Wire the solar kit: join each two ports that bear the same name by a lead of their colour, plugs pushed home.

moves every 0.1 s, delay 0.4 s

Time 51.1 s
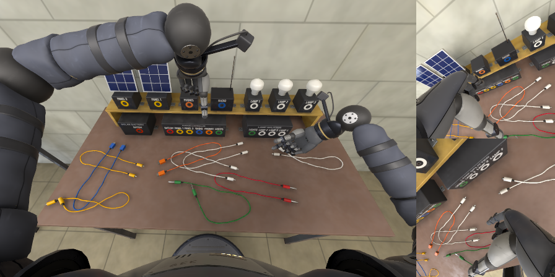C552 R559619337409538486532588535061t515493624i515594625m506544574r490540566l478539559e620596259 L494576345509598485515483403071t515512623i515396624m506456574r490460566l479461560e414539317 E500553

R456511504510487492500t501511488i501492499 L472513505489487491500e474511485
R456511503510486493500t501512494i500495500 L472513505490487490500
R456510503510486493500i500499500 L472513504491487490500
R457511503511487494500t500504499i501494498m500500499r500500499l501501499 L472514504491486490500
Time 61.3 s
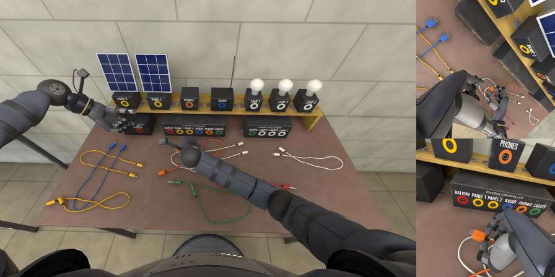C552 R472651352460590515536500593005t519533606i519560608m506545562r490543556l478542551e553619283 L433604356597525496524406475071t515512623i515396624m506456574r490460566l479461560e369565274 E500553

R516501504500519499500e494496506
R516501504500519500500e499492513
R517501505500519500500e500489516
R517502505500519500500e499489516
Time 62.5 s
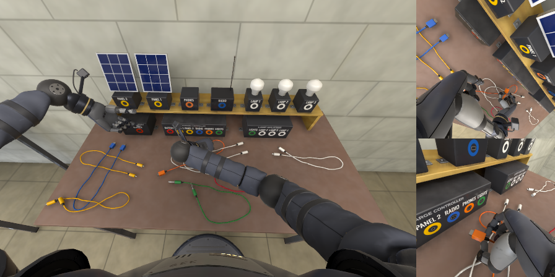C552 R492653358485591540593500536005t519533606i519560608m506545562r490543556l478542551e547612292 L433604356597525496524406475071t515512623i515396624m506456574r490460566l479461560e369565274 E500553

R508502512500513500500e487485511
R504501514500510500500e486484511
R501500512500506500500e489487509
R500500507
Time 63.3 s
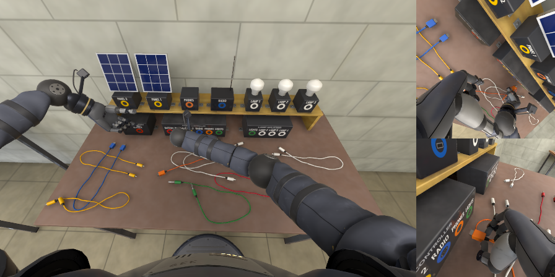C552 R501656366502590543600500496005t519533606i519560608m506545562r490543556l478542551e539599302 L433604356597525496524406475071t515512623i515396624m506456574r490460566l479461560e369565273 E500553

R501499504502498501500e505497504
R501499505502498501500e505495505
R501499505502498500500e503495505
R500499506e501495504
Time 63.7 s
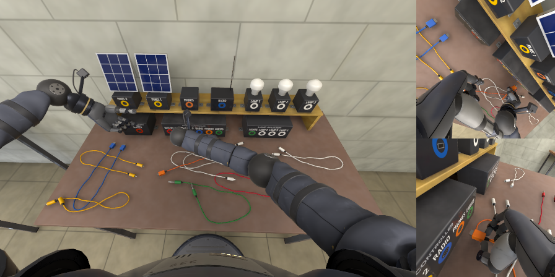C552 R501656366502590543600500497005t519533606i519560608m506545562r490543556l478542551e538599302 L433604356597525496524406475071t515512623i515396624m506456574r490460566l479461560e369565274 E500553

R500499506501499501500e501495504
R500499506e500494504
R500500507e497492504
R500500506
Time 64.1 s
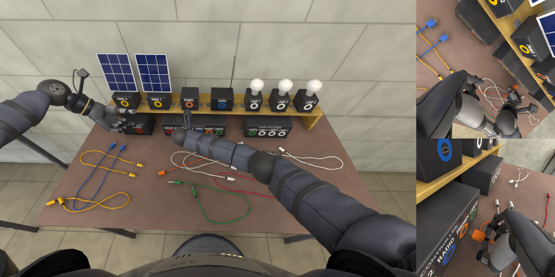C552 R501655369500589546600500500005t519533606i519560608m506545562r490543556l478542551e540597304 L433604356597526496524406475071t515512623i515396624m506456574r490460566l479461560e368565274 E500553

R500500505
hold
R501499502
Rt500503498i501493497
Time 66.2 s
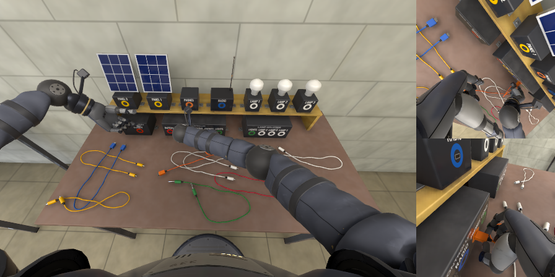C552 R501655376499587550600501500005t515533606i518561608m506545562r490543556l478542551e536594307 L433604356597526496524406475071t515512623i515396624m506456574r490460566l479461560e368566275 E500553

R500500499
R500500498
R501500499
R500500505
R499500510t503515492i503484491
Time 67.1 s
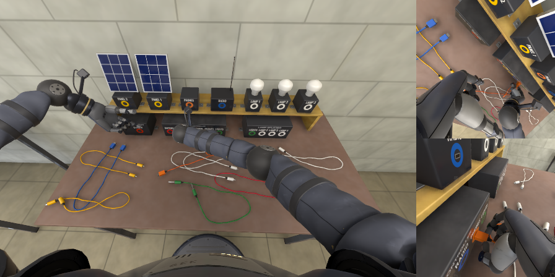C552 R501655376500587550600501500005t515533606i518561608m506545562r490543556l478542551e537595306 L433604356597525496524406475071t515512623i515396624m506456574r490460566l479461560e369566274 E500553

R501500500t501497501
hold
R500499498t501500499i500501500m500499503r500499502l500499501
R500496491500497500500i499501499m500499506r500497503l501497503
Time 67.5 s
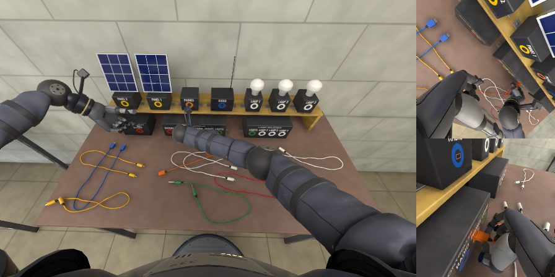C552 R501655375500587550600500500008t515530607i519563608m506545562r490543556l478542551e537595305 L433605356597525496524406475071t515512623i515396624m506456574r490460566l479461560e369565273 E500553

R500493482499493500500r500499505l501498505
R500488472499489500500t501500500m500500506r500499503e534506503
R501485466499486500500t501496500i500504500m500500506r500500502l500500502e539503503
R504487471499483500500r500500502l500500502
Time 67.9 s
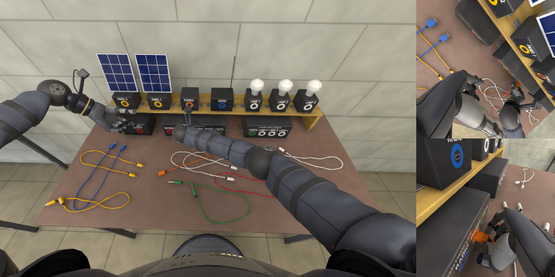C552 R501655374499587550600500501010t516529607i518564608m506544566r490542558l478540552e539595306 L433604356597525496524406475071t515512623i515396624m506456574r490460566l479461560e369565273 E500553

R506491480499482499500t500497500m500500503r500500502
R507495488499482499500r500500502
R508496493499482500500r500500502l500500502
R509497497499481500500r500500502
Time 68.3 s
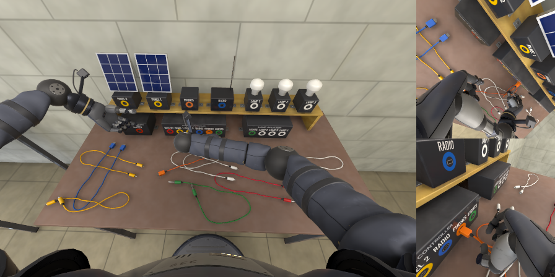C552 R501649362489587548598501521014t517526606i518568608m506544573r490541561l478539556e555597306 L433604356597525496524406475071t515512623i515396624m506456574r490460566l479461560e368565274 E500553

R509497499499481499500r500500502e530488502
R509498499499482499500l501500501
R509498499499482499500r500499501
R509498500499482499500
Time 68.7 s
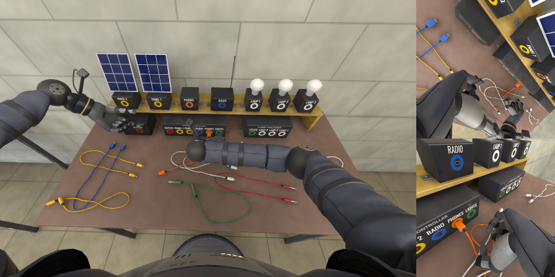C552 R504647358477588542588500547016t517525607i518568608m506544574r490541564l478539558e569595306 L433604356597525496524406475071t515512623i515396624m506456574r490460566l479461560e369565274 E500553

R509498500499482500500
R509498500499481500500e528485497
R509498499499481499500e526483497
R509498499499482499500e525485495
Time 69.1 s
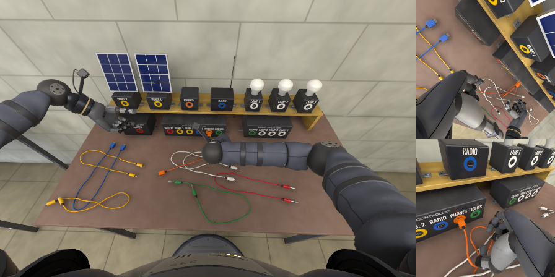C552 R507646357469589533572500569016t517525607i518568608m506544574r490540566l479539559e581590306 L433604356597525496524406475071t515512623i515396624m506456574r490460566l479461560e369565274 E500553

R509498500500482499500e524486494
R509498500500482499500e522485494
R509498500500482499500
R508498500500483500500
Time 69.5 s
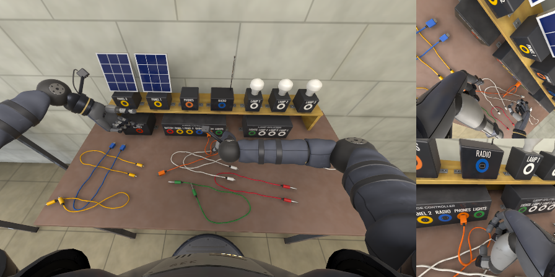C552 R510646356463590523553500585016t517525607i518568608m506544574r490540566l479539559e590585304 L433604356597525496524406475071t515512623i515396624m506456574r490460566l479461560e368565274 E500553

R507499500499485500500
R505498500499489499500
R503498500500493499500
hold
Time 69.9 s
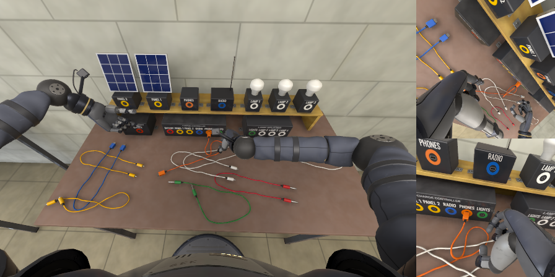C552 R514645356459590512526499597016t517525607i518568608m506544574r490540566l479539559e601578301 L433604356597525496524406475071t515512623i515396624m506456574r490460566l479461560e368565274 E500553

R501500500500499500500
hold
hold
B500500501
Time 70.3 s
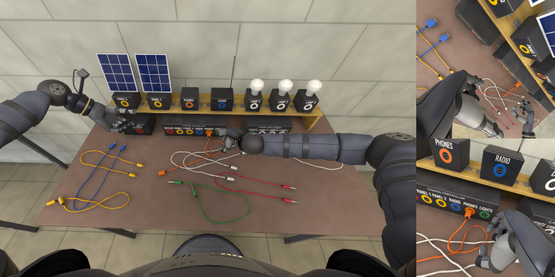C552 R516644356459591506514500599016t517525607i518568608m506544574r490540566l479539559e604575300 L433604356597525496524406475071t515512623i515396624m506456574r490460566l479461560e369565274 E500553

B498500508
B495500522
R498499499 B491500537
L497499498 B488499551
B485499561
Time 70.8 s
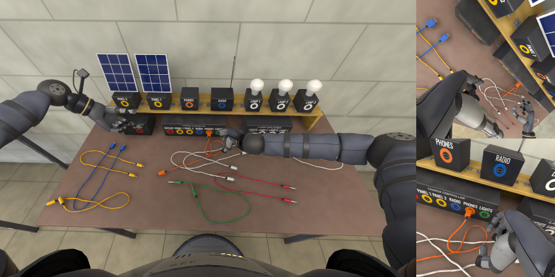C552 R516644356458591506514500599016t517525607i518568608m506544574r490540566l479539559e604575300 L433604356597526496524406475071t515512623i515396624m506456574r490460566l479461560e368565274 E500553

L498499498 B483499568
R500500500 B482499571
R500500500 B482499572
B483499569
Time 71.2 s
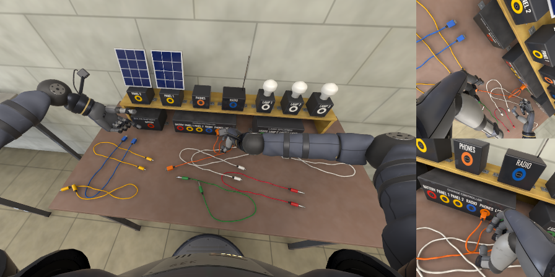C552 R515644356458591506514500599016t517525607i518568608m506544574r490540566l479539559e601575302 L433604356597526496524406475071t515512623i515396624m506456574r490460566l479461560e367565269 E500553

B485499563
R501500500 B487499553
B490499540
B493500526
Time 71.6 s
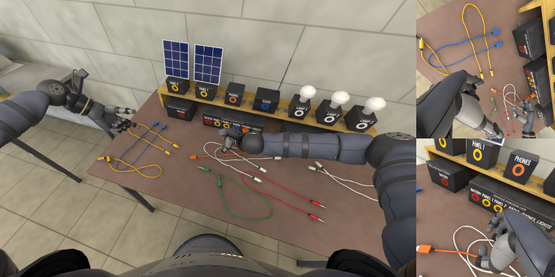C552 R515644356458591506514500599016t517525607i518568608m506544574r490540566l479539559e601575302 L433604356597525496524406475071t515512623i515396624m506456574r490460566l479461560e367565269 E500553

R503501500 L503500501 B497500512
L503501502
R502500501
hold
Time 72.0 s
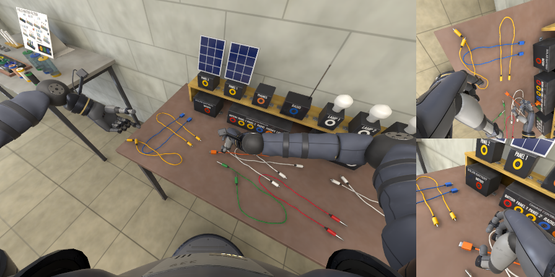C552 R516644356459591506514500599016t517525607i518568608m506544574r490540566l479539559e603575301 L433604356597525496524406475071t515512623i515396624m506456574r490460566l479461560e369565273 E500553

hold
hold
R500510500 L506500508501500500500
R500521500 L514500519502499500500
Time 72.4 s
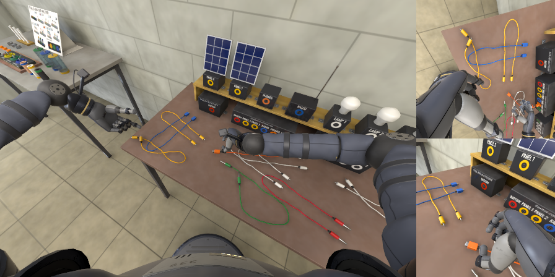C552 R516645356459591506514500599016t517525607i518568608m506544574r490540566l479539559e604575300 L433604356597526496524406475071t515512623i515396624m506456574r490460566l479461560e368565273 E500553

R500524500 L522500532503499500500
R500520501 L528500541505499500500
R501512500 L531499544505498500500
L532499545505497500500
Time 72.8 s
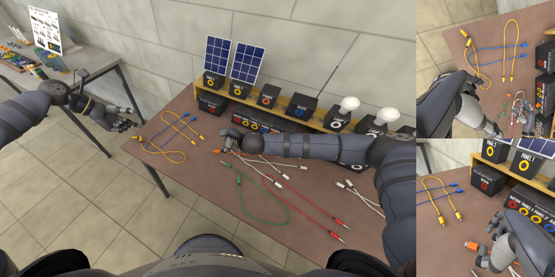C552 R516646356459591506514500599016t517525607i518568608m506544574r490540566l479539559e604576300 L434604357597525496524406475071t515512623i515396624m506456574r490460566l479461560e369566275 E500553

R500500500 L532499545505498500500
L532499545506498500500
L532500546506497501500e538498533
L531500545505497501500e542495533
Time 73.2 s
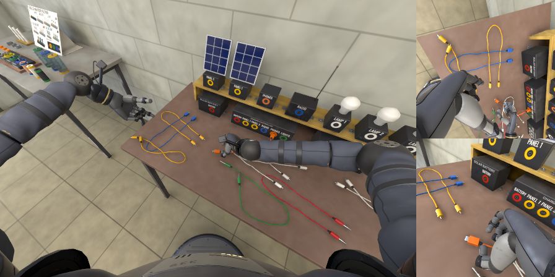C552 R516654356459591506514500599016t517525607i518568608m506544574r490540566l479539559e602581299 L447604375597525500524408469071t515512623i515396624m506456574r490460566l479461560e382571292 E500553

L529499542505498500500e545495530
L526499537505498500500
L520500528504498500500
L513500519
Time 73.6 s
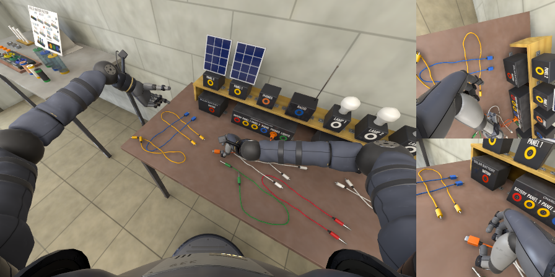C552 R516654356459591506514500599016t517525607i518568608m506544574r490540566l479539559e602581299 L461604395597525504525411462071t515512623i515396624m506456574r490460566l479461560e400571307 E500553

L505500510
L501499503
hold
hold
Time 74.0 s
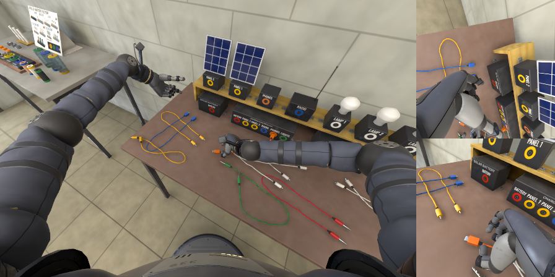C552 R516654356458591506514500599016t517525607i518568608m506544574r490540566l479539559e601581299 L471605409597525507526413458071t515512623i515396624m506456574r490460566l479461560e416569316 E500553

hold
hold
R499505500500498500500
R497511501500496501500
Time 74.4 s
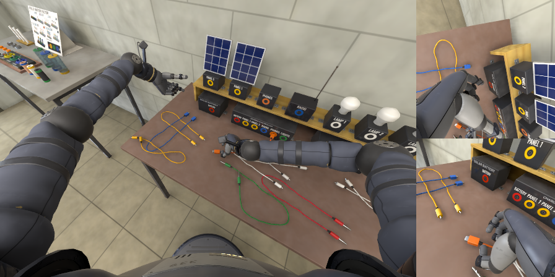C552 R516654356458591506514500599016t517525607i518568608m506544574r490540566l479539559e602581299 L472604411597525508526413458071t515512623i515396624m506456574r490460566l479461560e417569316 E500553

R496515501500496501500e494504503
R496516502500496500500
R497513502 L500500500501500500500
R497510500
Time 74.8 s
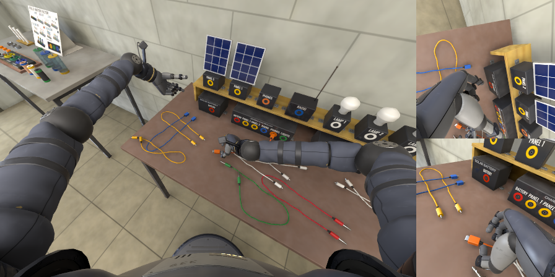C552 R515656356458591505512500599016t517525607i518568608m506544574r490540566l479539559e601582299 L472604411597525508526413458071t515512623i515396624m506456574r490460566l479461560e417569316 E500553

R498506499
R499504499
hold
hold
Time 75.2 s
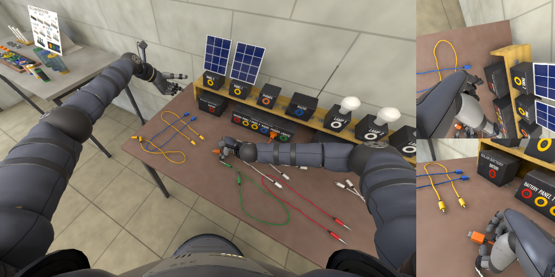C552 R514662356458591503508500600016t517525607i518568608m506544574r490540566l479539559e599583300 L472604411597525508526413457071t515512623i515396624m506456574r490460566l479461560e417569316 E500553

Rt500504500i500496500
Rt500505500i500495500
Ri500495500
Ri501495500
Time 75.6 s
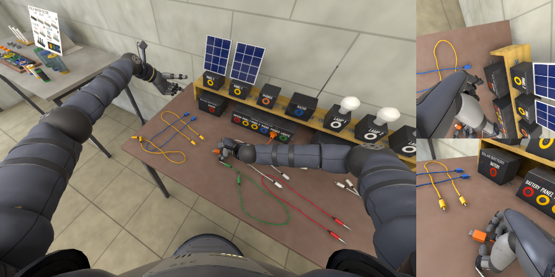C552 R513663356458590503508500600016t517526606i518568608m506544574r490540566l479539559e598585300 L472604411597525508526414457071t515512623i515396624m506456574r490460566l479461560e417569316 E500553

Ri501495500
Rt500502500i501495500
Rt500503500i500495500
Rt500503499i500497498
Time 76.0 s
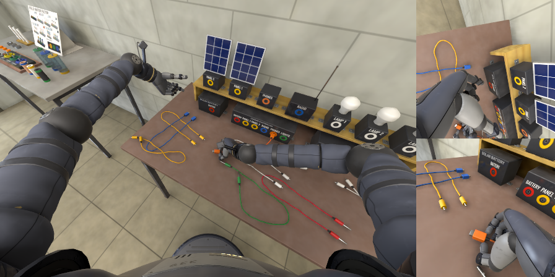C552 R513663356458591503508500600008t518530606i518563608m506544574r490540566l479539559e598585300 L472604411597525508526413457071t515512623i515396624m506456574r490460566l479461560e417569316 E500553

Rt501511495i502490494m500500497r500501498l500500498
Rt502519490i504483489r500500497
Rt502520488i504481487m500500497r500500497l501500497
Rt502522487i504479486m500500497r500500497
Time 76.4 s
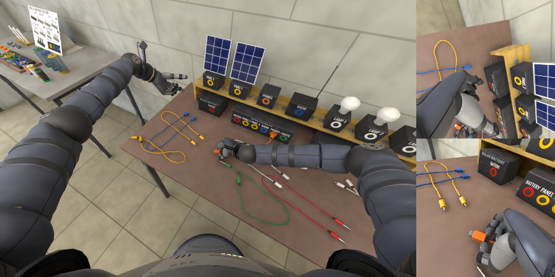C552 R513663356458590503508500600005t518531606i518559608m506544574r490540566l479539559e598585300 L472604411597525508526413457071t515512623i515396624m506456574r490460566l479461560e417569316 E500553

Rm500500497r500500497l501501497
Rm500500497r500500497
Rm500500497r500500497l500500498
R500499501t501520488i504480487m500500497r500501497l500500498
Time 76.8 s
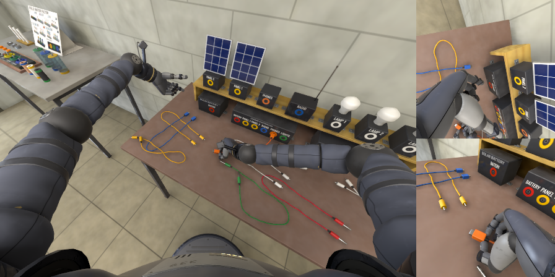C552 R513663356458591503508500600004t518532606i518559608m507544570r490540562l479539556e598585300 L472604411597525508526413457071t515512623i515396624m506456574r490460566l479461560e417569316 E500553

R500492501500501500500t501518489i503482488m500500497l500500498
R501483501500504500500t501516491i503484490m500500497r499501498l500501498
R506477503500510500500t500511493i502488493m500500497r499501498 L500499500
R510477505500515500500t500506496i501492496l500501498
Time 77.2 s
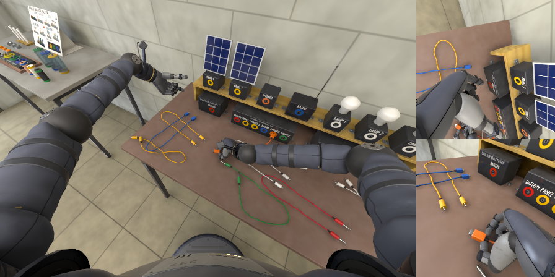C552 R513663356458591503508500600004t518533607i518559608m507544566r491540559l479540553e598585300 L472604411597525508526413457071t515512623i515396624m506456574r490460566l479461560e417569316 E500553

R513482507500518500500m500501498r500501499l500501499e502496501
R514486508500519500500m500501499r500502499
R514488509500519500500t499506497i501493496m500501500l500501500
R514489509500519500500
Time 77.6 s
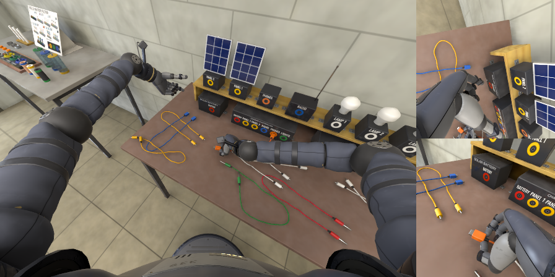C552 R516654358458591509521500598004t518532607i518559608m507544563r490542556l479541551e600583299 L472604411597525508526413457071t515512623i515396624m506456574r490460566l479461560e417569316 E500553

R514490508500519500500
R514490508500519500500e494500504
R514490509500519500500
R514490509500519499500t501504498i501496499
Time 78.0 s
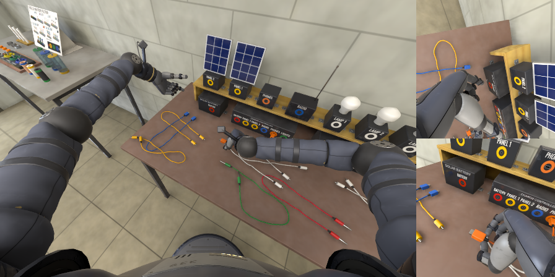C552 R522649362462590520548500588004t517533607i518559608m507545562r490543555l478542551e600583299 L472604411597525508526413457071t515512623i515396624m506456574r490460566l479461560e417569316 E500553

R514490508500518499500t501504499i501497500
R511491507500515500500t500500503i500499503m500498512r500497511l501497509
Rt499501503
Rt499503501
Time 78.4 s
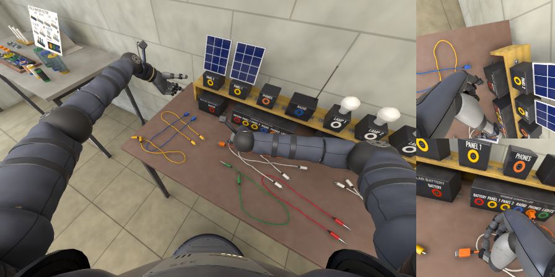C552 R528645366468590529568500573000t517538604i519553605m507545562r490543555l478542551e598583301 L472604411597525508526413457071t515512623i515396624m506456574r490460566l479461560e417569316 E500553

R500500500t500502500r500500502
R499501500500497500500t501504497i501495497m500500499r500500498l500500499
R497502499500494500500t501502498i500497498m500500497r500500497l500500497
R494504498500489500500m500500497r500500497
